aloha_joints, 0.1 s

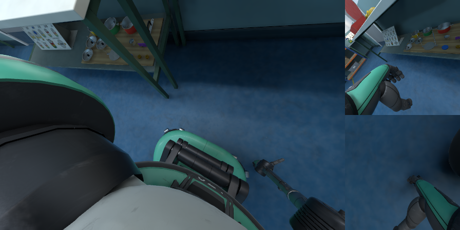R joints 37 18 -83 23 3 -29 -73, 276 -400 80, 58 -58 -57, -65 9 -75, 96, tips 15 -36 106, 21 130 107, 6 131 108, -15 130 105, -31 125 83. L joints -34 0 87 130 57 -68 18, 118 614 620, 1 0 -100, -36 -93 0, 60, tips 15 -9 124, 21 -84 125, 4 -84 125, -12 -85 122, -28 -87 109. Torso joints 9. Base. Head 31 54. Camera 259 37 956, 2 30 -95, 44 -86 -26
[-0.588, 0.005, 1.513, 2.265, 0.994, -1.194, 0.312, 0.62, 0.015, -0.009, 0.124, 0.021, -0.084, 0.125, 0.004, -0.084, 0.125, -0.012, -0.085, 0.122, -0.028, -0.087, 0.109, 0.645, 0.315, -1.440, 0.404, 0.049, -0.514, -1.280, 1.00, 0.015, -0.036, 0.106, 0.021, 0.130, 0.107, 0.006, 0.131, 0.108, -0.015, 0.130, 0.105, -0.031, 0.125, 0.083, 0.009, 0.000, 0.000, 0.000, 0.538, 0.947]

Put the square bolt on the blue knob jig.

[-0.588, 0.005, 1.513, 2.265, 0.994, -1.194, 0.312, 0.62, 0.015, -0.009, 0.124, 0.021, -0.084, 0.125, 0.004, -0.084, 0.125, -0.012, -0.085, 0.122, -0.028, -0.088, 0.109, 0.635, 0.391, -1.438, 0.543, 0.047, -0.576, -1.276, 1.00, 0.015, -0.037, 0.106, 0.022, 0.130, 0.107, -0.004, 0.130, 0.108, -0.003, 0.129, 0.105, -0.031, 0.125, 0.083, 0.009, 0.000, 0.000, 0.000, 0.538, 0.947]
